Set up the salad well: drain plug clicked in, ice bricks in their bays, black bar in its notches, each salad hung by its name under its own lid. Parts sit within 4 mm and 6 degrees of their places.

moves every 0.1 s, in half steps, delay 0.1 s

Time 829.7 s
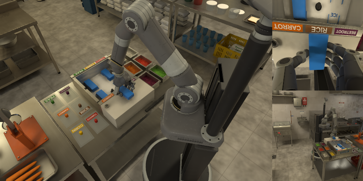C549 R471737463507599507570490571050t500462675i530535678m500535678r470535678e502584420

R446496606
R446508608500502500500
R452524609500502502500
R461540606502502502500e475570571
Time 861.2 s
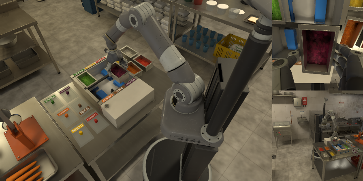C549 R456732508501600501572498569095t500436676i530554678m500554678r470554678e505599450

hold
hold
hold
R506508501495500505500
R510520501493500511500
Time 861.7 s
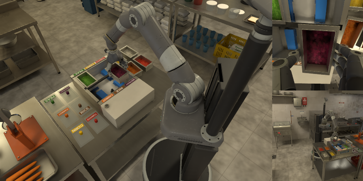C549 R456732508501600501572499569095t500436676i530554678m500554678r470554678e506599450

R510540503495500509500
R502554500
R498562498
R498560500t500512501i500494500m500494500r500494500
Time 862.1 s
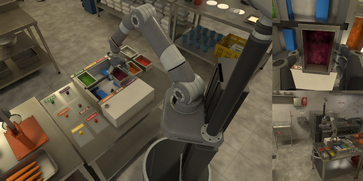C549 R457742508496600497572505569095t500436676i530554678m500554678r470554678e507603456

R502542500t500504500i500498500m500498500r500498500
R502524500t500499500i500501500m500501500r500501500
Rt500498500i500502500m500502500r500502500
R500498498502500496500t500497500i500503500m500503500r500503500e499498496
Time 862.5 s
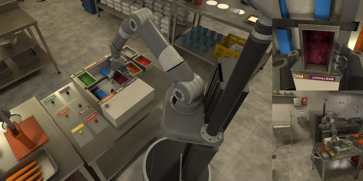C549 R457751508496600497572505569098t500434676i530555678m500555678r470555678e504610459

R499482496516500482500t500496500i500504500m500504500r500504500e469488462
R495470493530500468500t500492500i500513500m500513500r500514500e442484432
R498476498525500475500t500493500i500513500m500513500r500514500e458490450
R511492509t500498500i500509500m500509500r500510500e488498486
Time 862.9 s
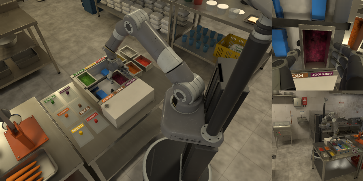C549 R457747508511599512571484568116t500427676i530566679m500566679r470566678e497607450

R523500523t500503500i500502500m500502500r500502500
R521500523r500498500
R518500514t500505500
R515500510
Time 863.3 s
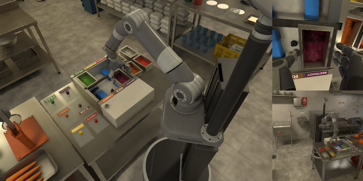C549 R461747512512598513571483568117t500429676i530569678m500568679r470569678e498608452

R511500509
R507500507t500503501
hold
hold
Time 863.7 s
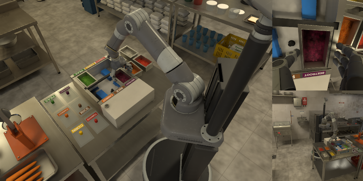C549 R463747513512598513571483568116t500429676i530569679m500568679r470568678e499608453

Rt500503500
hold
R500496500
R498484498
R496470498t500501501i500498500m500498500r500499500
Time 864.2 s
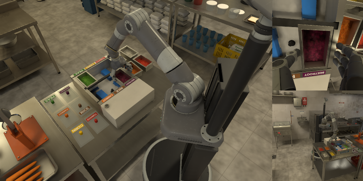C549 R463746513512598513571483568115t500430676i530569679m500568679r470568678e500607453

R500462502t500504501i500499500m500499500
R508462513t500508501i500497500m500497500r500496500
R529470540498500502500t500513501i500494501m500494501r500493501
R548478566498500504500t500499500i500499500m500500499r500499500
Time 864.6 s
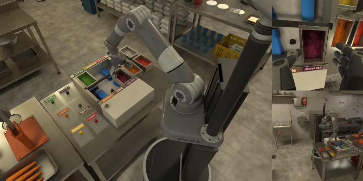C549 R464738515512598513571483568108t500435677i530567678m500566679r470566678e502603451

R564490587497500506500t500494499r500502500
R569498595497500508500m500503499
R572504598497500510500e563526564
R572506600497500510500e566534565
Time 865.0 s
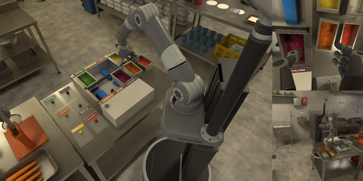C549 R478736535507599511572487568111t500432676i530566679m500567678r470566678e511605460

R574514600497500510500
R572520598497500510500
R571528596497500510500
R567534591497500508500
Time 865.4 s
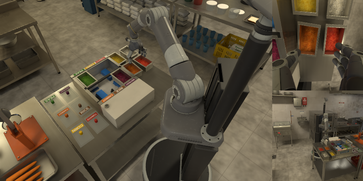C549 R495741559500600507572496569112t500431676i530566679m500567678r470566678e528619477

R557542578499500506500
R543546558501500504500
R524540533
R510530515
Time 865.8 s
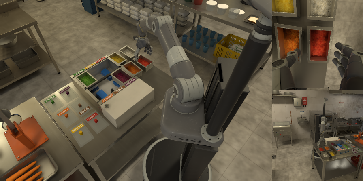C549 R505749572497600505573499569112t500431676i530566678m500567678r470566678e533632484

R503518504
R500510502
hold
hold
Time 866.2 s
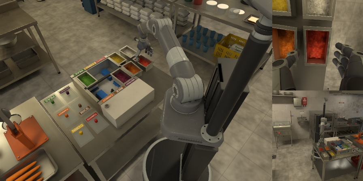C549 R506753573497600506573498569112t500431676i530566679m500567678r470566678e534636486

hold
hold
R500516500
R500532500
R500538500
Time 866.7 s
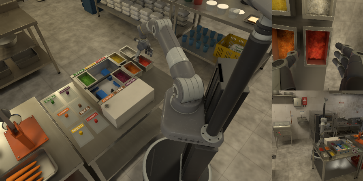C549 R506755573497600506573498569112t500431676i530566679m500567678r470566678e534637486

R500532500
R500528498
R500524498t500507500i500497500m500495500r500497500
R500514500t500508500i500496500r500496500
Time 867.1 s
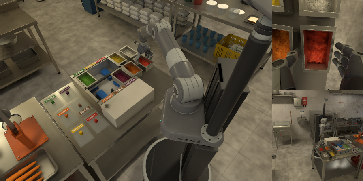C549 R506762573497600506573498569112t500431676i530566679m500567678r470566678e533643487

Rm500494500
Rt500498500i500496500m500494500r500496500
Ri500496500m500499500r500496500
Ri500501500r500496500
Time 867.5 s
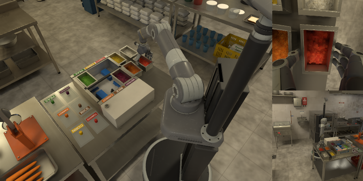C549 R506763573497600506573498569103t500435676i530563678m500561678r470562678e533644487

Rr500496500
Rr500496500
Rt500504500i500499500m500498500r500499500
Rt500510500i500496500m500495500r500497500
Rt500515500i500493500m500492500r500494500
Rt500516500i500493500m500492500r500493500
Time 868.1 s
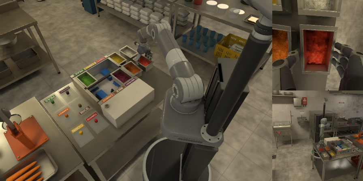C549 R506763573497600506573498569102t500436676i530562678m500561678r470559678e533644487

R500496500t500515500i500492500m500490500r500491500
R500480500t500515500
R496458500
R485426494e501448490
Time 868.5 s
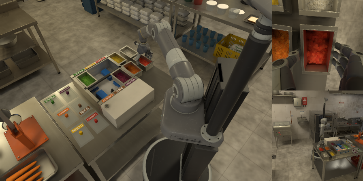C549 R505760573497600506573498569100t500436676i530561678m500560678r470558678e533641487

R468404484
R441400472
R416410463
R397428457
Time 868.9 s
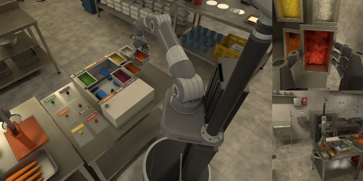C549 R496742569496600507573498569100t500437676i530561678m500560678r470558678e531629483

R391442454
R385454451
R383462451
R381472451
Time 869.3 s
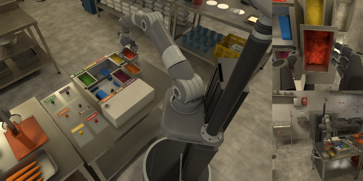C549 R468729557497600507573498569100t500436676i530561678m500560678r470558678e515622474

R381482451e446518477
R381490449
R383494449
R391502452
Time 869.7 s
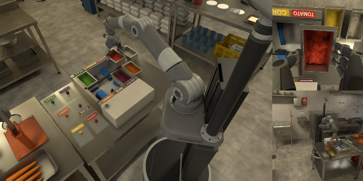C549 R445727548497600506573498569100t500436676i530561678m500560678r470558678e506625470

R408510460
R437514474
R462514485500500502500
R483510494
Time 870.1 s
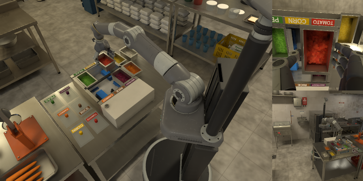C549 R427730540497600506573498569100t500436676i530561678m500559678r470558678e495636465

R494506497
hold
hold
hold
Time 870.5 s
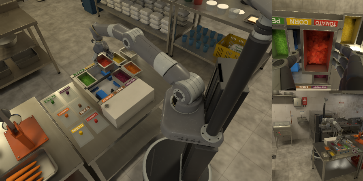C549 R426732540497600506573498569100t500436676i530561678m500559678r470558678e493638465

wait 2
R504512500500500502500
R506528501501498504500
R506544501
R502552500
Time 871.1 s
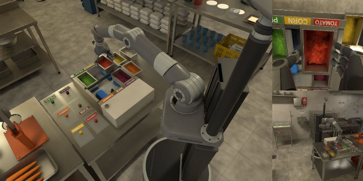C549 R426736540495600506572499569100t500436676i530561678m500559678r470558678e494638466

R500556498
R500552500t500512500i500495500m500493500r500494500
R500536500t500504500i500498500m500498500r500498500
R500520500t500499500i500501500m500501500r500501500
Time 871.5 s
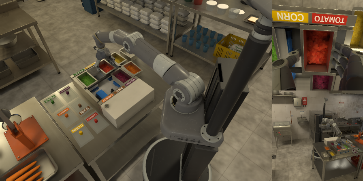C549 R427749540495600506572499569100t500436676i530561678m500560678r470558678e493645467

R500506500t500498500i500502500m500502500r500502500
R500498498502500498500t500497500i500504500m500503500r500503500
R499486496514500486500t500496500i500505500m500504500r500504500
R497476494526500473500t500494500i500505500m500507500r500509500
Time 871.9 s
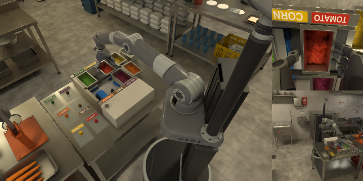C549 R427750540497600509572497569106t500433676i530563678m500562678r470560678e493647467

R500480500519500480500t500496500m500505500r500507500
R513492512t500498500
R524500521
R524500521500500498500t500501500
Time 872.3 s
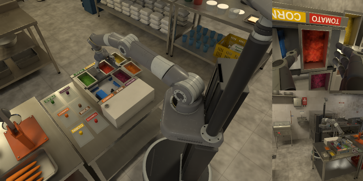C549 R428746541507598519571482568116t500428676i530567678m500567678r470567678e487645461

R518500514t500502500
R514500514
R513500512
R507500507t500502501
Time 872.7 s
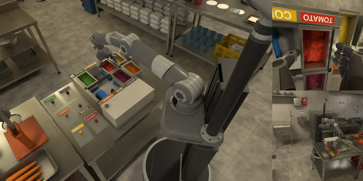C549 R432746545508598519571481568115t500430675i530567678m500567678r470568678e489645463

R502498502
hold
hold
hold
hold
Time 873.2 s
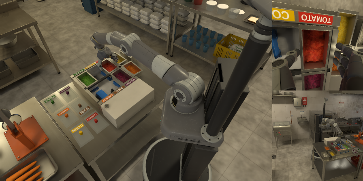C549 R432746545508598519571481568115t500430676i530567678m500567678r470568678e489645463

R498484498
R497468496t500502500m500499500
R502458496t500502500i500499500r500499500
R516458498
R547462508496502501500t500500499e533440508
